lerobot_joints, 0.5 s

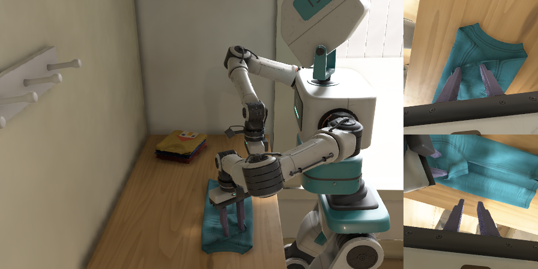R joints 110 4 -106 115 -77 67 -82, 287 45 121, 0 4 -100, 13 -99 -4, 33. L joints 91 46 -111 119 -96 70 15, 356 172 20, -6 -4 -100, 85 53 -7, 46. Torso joints 336. Base. Camera 329 1361 887, 9 -91 -40, -100 -8 -4
{"right_j1.pos": 110.1, "right_j2.pos": 4.0, "right_j3.pos": -105.9, "right_j4.pos": 114.6, "right_j5.pos": -77.5, "right_j6.pos": 66.7, "right_j7.pos": -81.9, "right_grip.pos": 26, "left_j1.pos": 90.9, "left_j2.pos": 45.9, "left_j3.pos": -111.5, "left_j4.pos": 119.4, "left_j5.pos": -96.0, "left_j6.pos": 70.3, "left_j7.pos": 15.5, "left_grip.pos": 36, "t1.pos": 335.5, "forward.pos": 0.0, "left.pos": 0.0, "turn_left.pos": 0.0}

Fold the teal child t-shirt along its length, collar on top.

{"right_j1.pos": 110.1, "right_j2.pos": 4.0, "right_j3.pos": -105.9, "right_j4.pos": 114.5, "right_j5.pos": -77.4, "right_j6.pos": 66.8, "right_j7.pos": -82.0, "right_grip.pos": 26, "left_j1.pos": 90.5, "left_j2.pos": 44.8, "left_j3.pos": -112.0, "left_j4.pos": 121.3, "left_j5.pos": -98.2, "left_j6.pos": 70.6, "left_j7.pos": 19.1, "left_grip.pos": 52, "t1.pos": 335.3, "forward.pos": -0.2, "left.pos": 0.0, "turn_left.pos": 0.0}
